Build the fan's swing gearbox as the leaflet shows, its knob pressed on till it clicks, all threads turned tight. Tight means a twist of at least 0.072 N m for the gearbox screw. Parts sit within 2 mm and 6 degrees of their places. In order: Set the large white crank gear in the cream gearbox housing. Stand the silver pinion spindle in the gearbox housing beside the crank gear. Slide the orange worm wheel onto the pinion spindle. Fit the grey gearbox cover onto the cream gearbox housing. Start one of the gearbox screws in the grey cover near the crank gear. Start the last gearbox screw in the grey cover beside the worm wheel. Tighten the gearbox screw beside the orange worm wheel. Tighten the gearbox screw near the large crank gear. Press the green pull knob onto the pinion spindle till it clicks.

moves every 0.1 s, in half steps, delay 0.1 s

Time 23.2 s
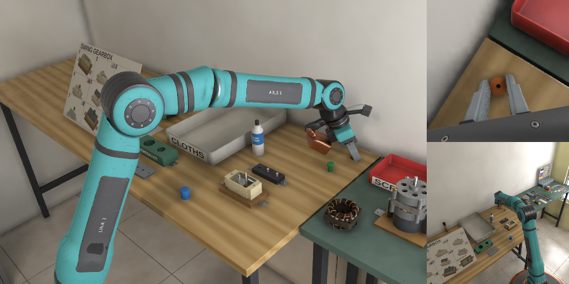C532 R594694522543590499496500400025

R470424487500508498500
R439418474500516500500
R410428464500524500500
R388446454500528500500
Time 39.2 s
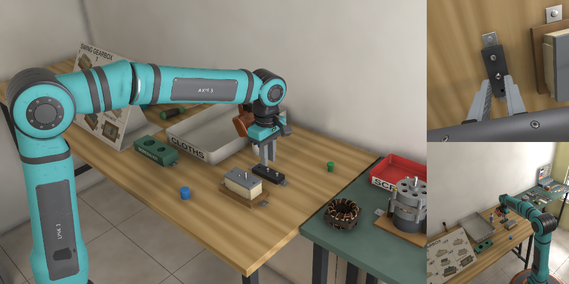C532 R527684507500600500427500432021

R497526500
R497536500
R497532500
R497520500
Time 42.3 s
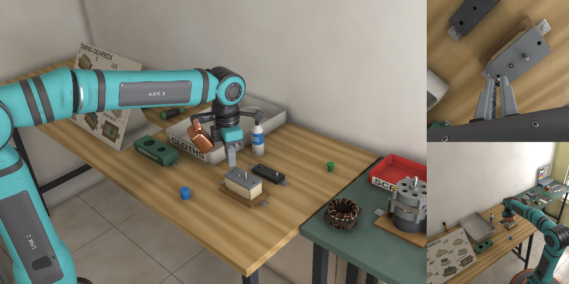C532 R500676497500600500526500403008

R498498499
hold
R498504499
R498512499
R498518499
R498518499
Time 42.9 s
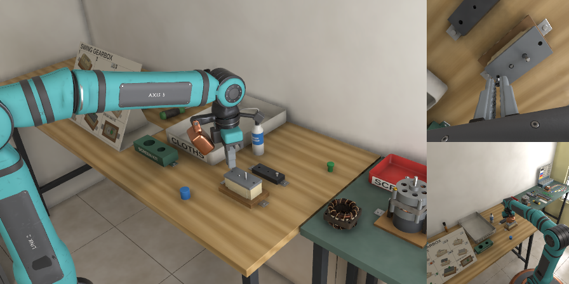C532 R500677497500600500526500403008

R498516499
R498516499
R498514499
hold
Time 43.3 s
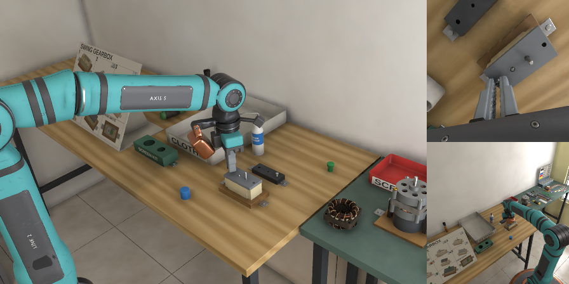C532 R500681497500600500526500403009

hold
hold
R500500500500546500500
R500500500500592500500
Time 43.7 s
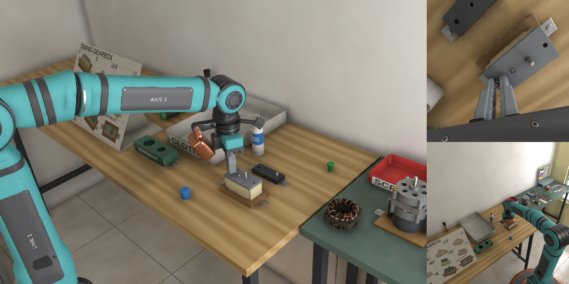C532 R500681497500600500526500403008

R500500500500630500500
R500500500500640500500
R500500498500642500500
R499500498500642500500
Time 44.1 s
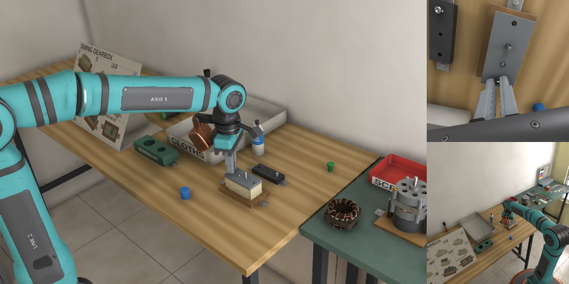C532 R500681497500600500456500410008

R499500498500642500500
R499500499500642500500
R498500499498642499500
R499500497498642499500
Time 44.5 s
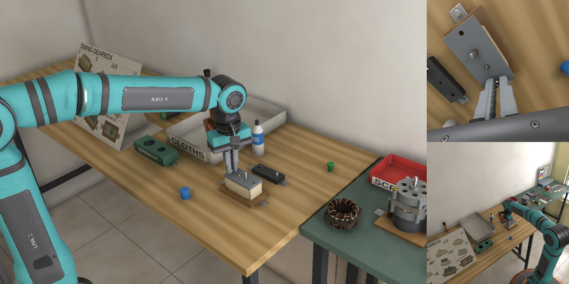C532 R500681497499600500404500471008

R498500498500642500500
R498500498500642498500
R498500498500642498500
R497500497499642498500
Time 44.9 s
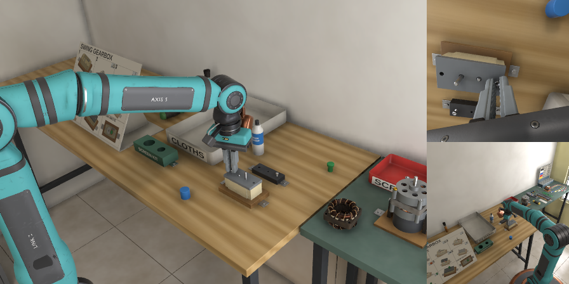C532 R501681497500600500414500551008

R496500498500642500500
R497500497500642500500
R497500498499642502500
R496500499499642502500
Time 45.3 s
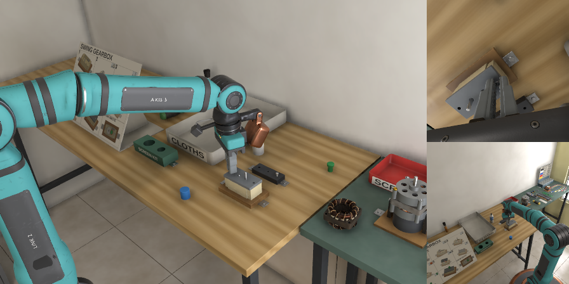C532 R501681497500600500479500598008

R496500500500642502500
R496500498500644500500
R496500499498644501500
R497500499498642501500
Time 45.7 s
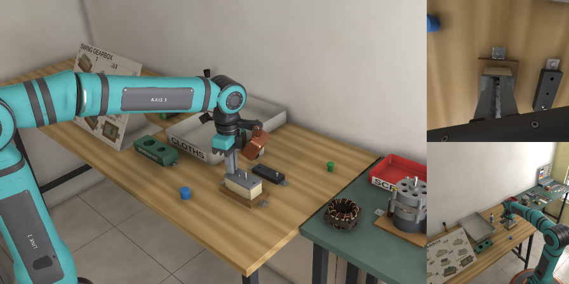C532 R501681497500600500558500582008

R497500500498642501500
R497498500500642500500
R497498501500642500500
R498498501500642500500
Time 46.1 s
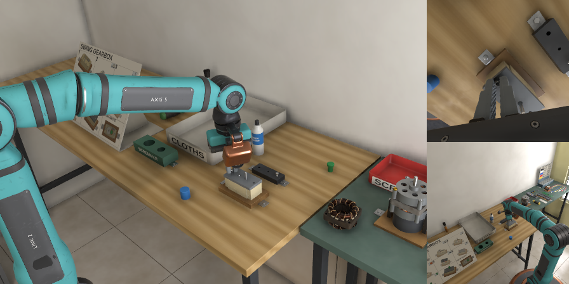C532 R500681497500600500599500512008

R498498500502642500500
R498498500502634500510
R498498501502596499506
R498498501500552500500
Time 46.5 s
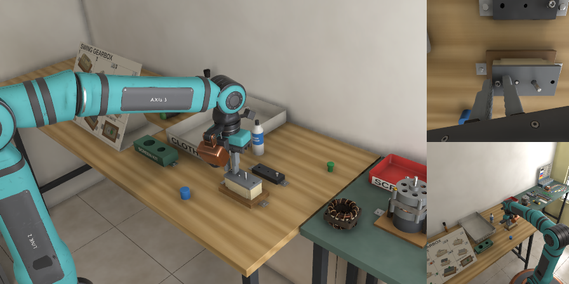C532 R500681497500600500574500432014

hold
R499498499
hold
hold
hold
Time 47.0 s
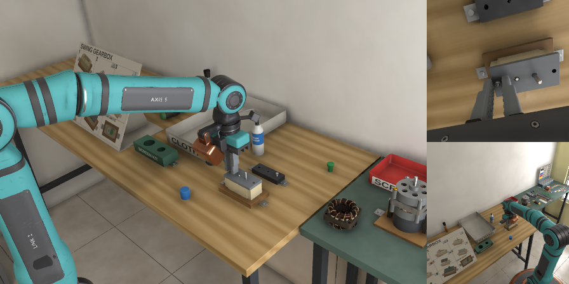C532 R500681497500600500568500427014

R501478499500494500500
R507462501500484500500
R527458503500454500500
R547472507500424500506
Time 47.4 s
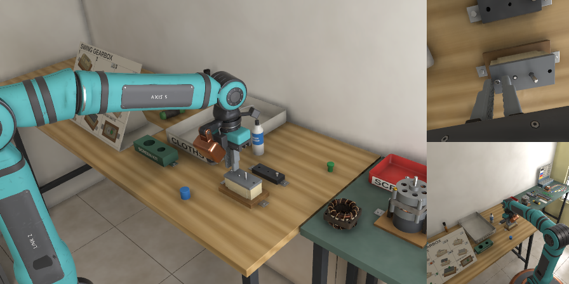C532 R502677497500600500575500433014

R566490508500398500500
R571502507500386500500
R572506507500382500500
R571508509500382500500
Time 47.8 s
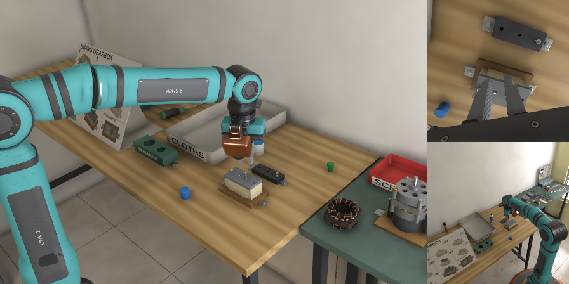C532 R512676499500600500598500481020

R573510508500382500500
R572510507500382498500
R568514507500386498500
R562514508501396498500
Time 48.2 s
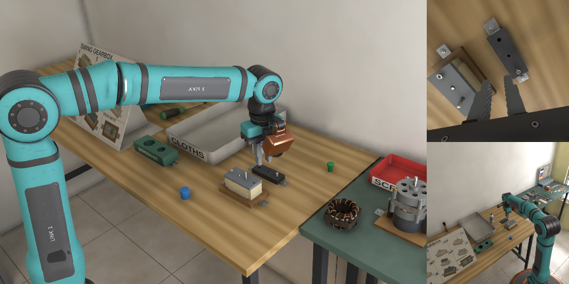C532 R525678500499600500588501548020

R546526506501424498500
R529530504501452499500
R511524501500478500500
R502512499
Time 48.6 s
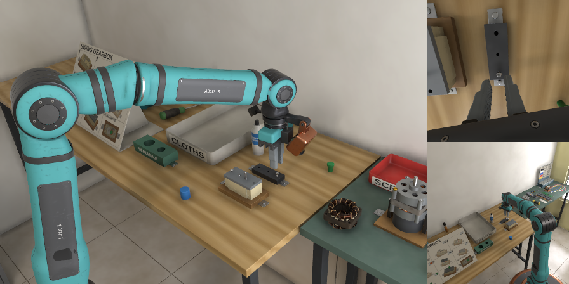C532 R532683501500600500559500580020

R499502498500498500500
hold
hold
hold
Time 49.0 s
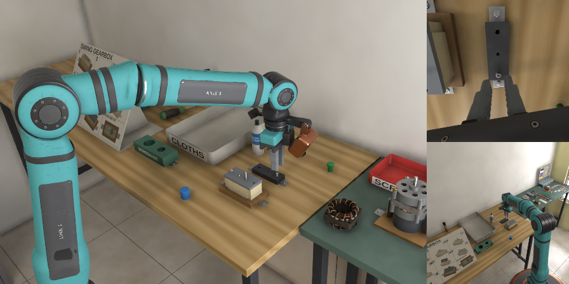C532 R533684501500600500558500582020

R497512502
R497526502
R497536502
R497532502
R498520501
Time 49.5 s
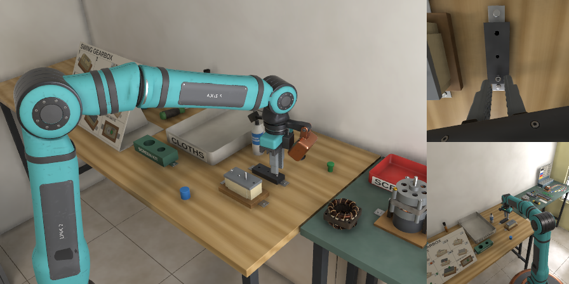C532 R532687501500600500558500582020

hold
R497500500
hold
hold
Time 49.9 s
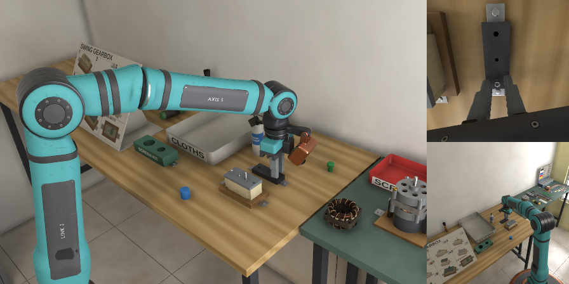C532 R532690501500600500558500582020

hold
R497498500500500500480
hold
hold
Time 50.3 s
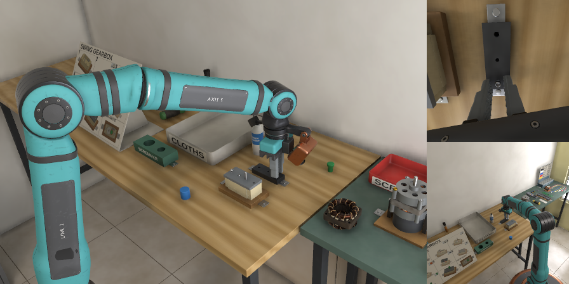C532 R532690501500600500558500582009

hold
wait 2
R500476500
R500458500
R497442500
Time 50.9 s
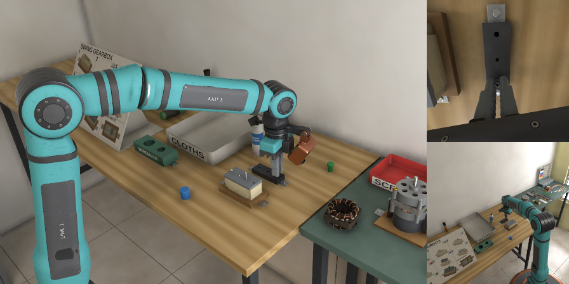C532 R532689501499600500558500582008

R496446498500494500500
R491456494500466500500
R488468489500432500500
R481476481500400500500
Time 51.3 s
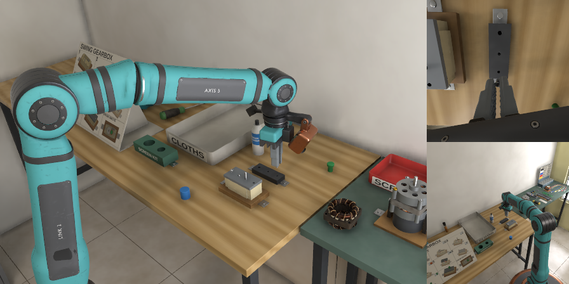C532 R532681501499600500550500587008

R479482479502380499500
R476486478502372499500
R475488479502370500500
R475490478500370500500
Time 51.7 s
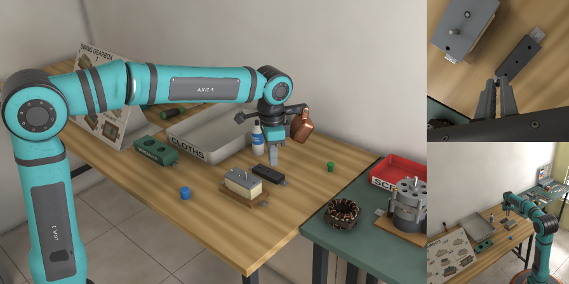C532 R529678497500600500483500599008

R477488477501368498500
R478490476500368500500
R478490476500368500500
R476490476500368500500
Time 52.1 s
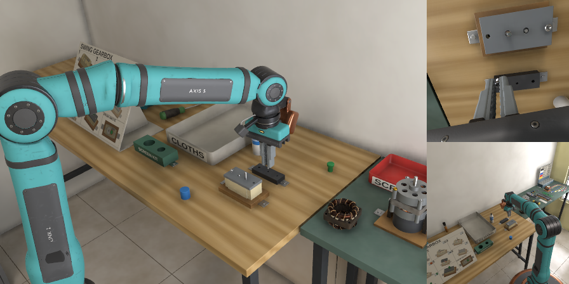C532 R525677493500600500414500551008

R477488477500368500500
R477488477500368500500
R476490477500368500500
R477490477500368500500
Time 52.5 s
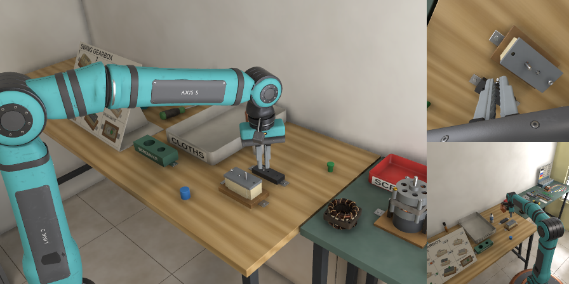C532 R522675490500600500401500486008

R475490477500368500500
R478490477500368500500
R477490476500370500500
R478492477500374500500
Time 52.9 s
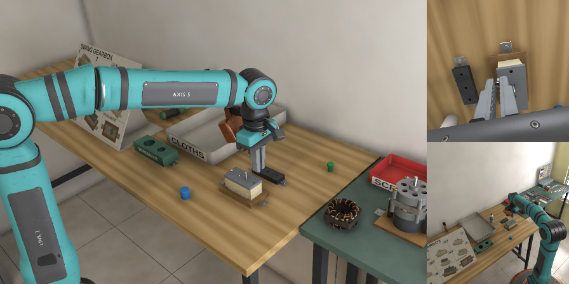C532 R518674485500600501447501416008

R477498479498382501500
R483508483498404501500
R487516488500432500500
R494514494500462500500
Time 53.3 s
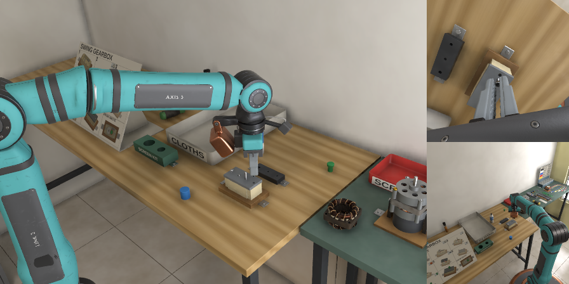C532 R515674483500600500499500400008

hold
R496500500500494500500
hold
hold
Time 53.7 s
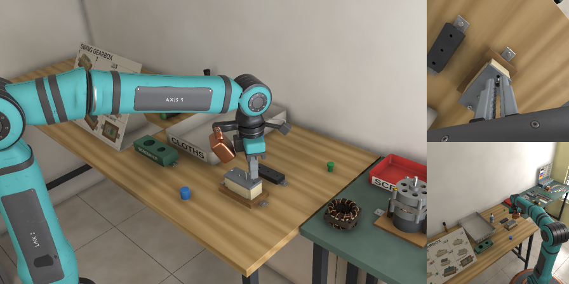C532 R514676482499600500511500401008

hold
R498506500
R498516500
R498520500
R500516500
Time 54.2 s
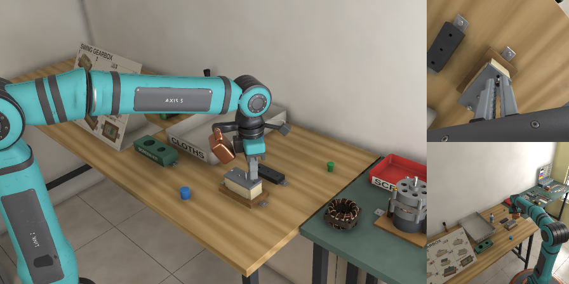C532 R514678482499600500511500401008

R500510500
R500508500
R498508500
R498510500
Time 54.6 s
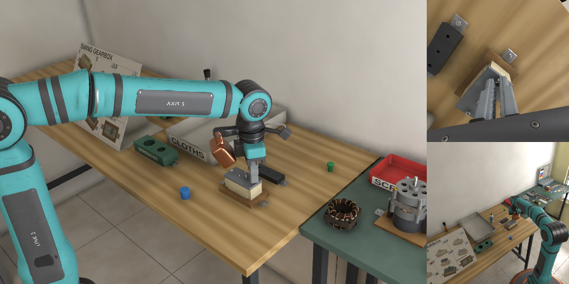C532 R515680482500600500511500401008

hold
hold
hold
R498500500500546500500
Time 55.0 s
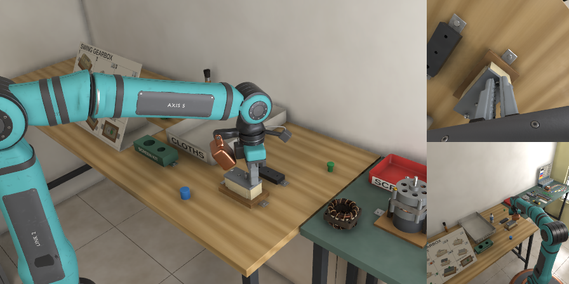C532 R514681482499600500511500401008

R498500500500592500500
R498500500500628500500
R498500498500638498500
R498500499499642498500
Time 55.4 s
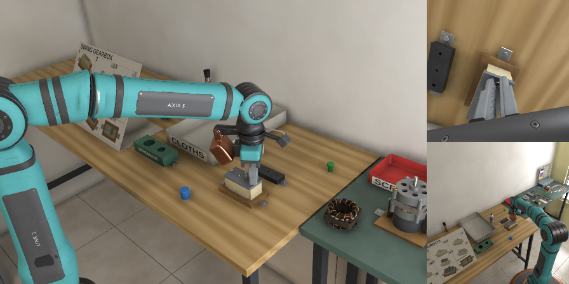C532 R514681482500600500471500404008

R497500499500642500500
R497500500500642500500
R497500500500642500500
R497500501500642500500
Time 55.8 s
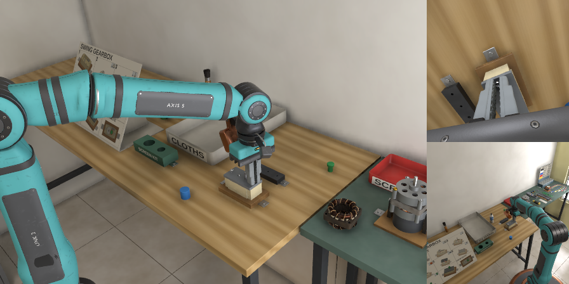C532 R514681482500600500410500456008

R498500499500642500500
R498500500500642500500
R498500500500644500500
R497500499500644500500
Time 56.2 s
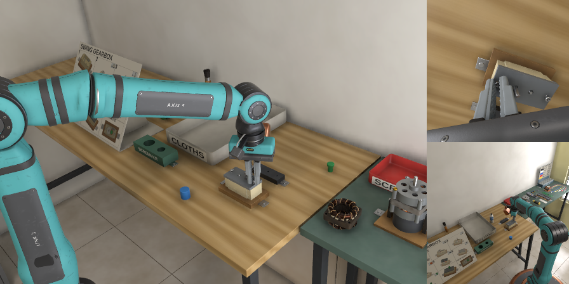C532 R514681482500600500407500536008

R497500499500642500500
R497500500500642500500
R498500499498642499500
R498500499498642499500
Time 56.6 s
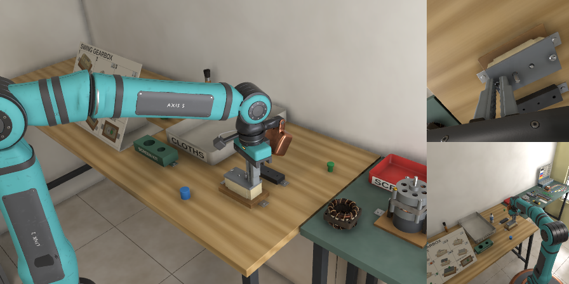C532 R514681482500600500463500593008

R498500500498642500500
R498500500500642500500
R498500499500642500500
R497500499500642500500
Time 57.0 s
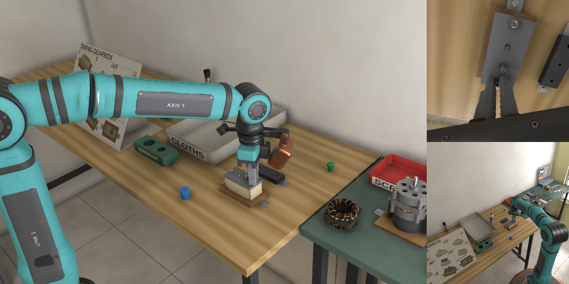C532 R514681482500600500544500590008

R497500500500644500500
R498500499499644502500
R498498499499642502500
R498498499499642502500
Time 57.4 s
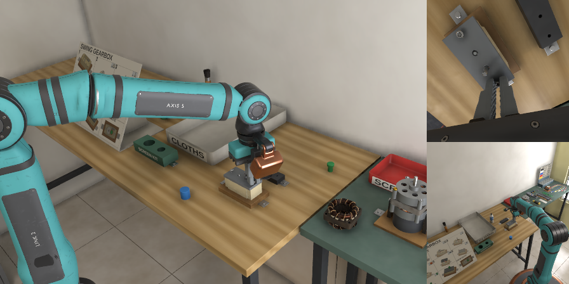C532 R514681482500600500596500528008

R498498500500642500500
R498498498500642500500
R497498499500634500510
R497498499500596500506
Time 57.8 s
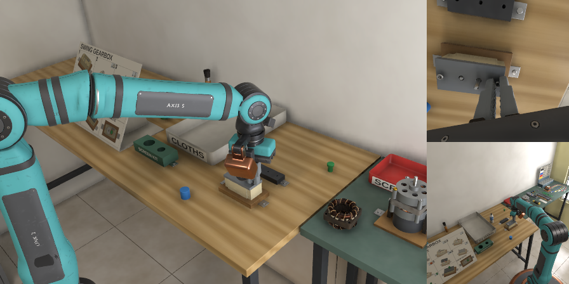C532 R514681482500600500580500440008

hold
R497498500500516500500
hold
hold
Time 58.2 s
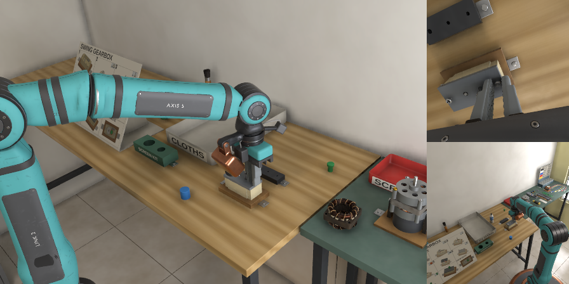C532 R514681482500600500557500418014

hold
R498496499500454500500
R498496499500408500500
R498496499500372500500
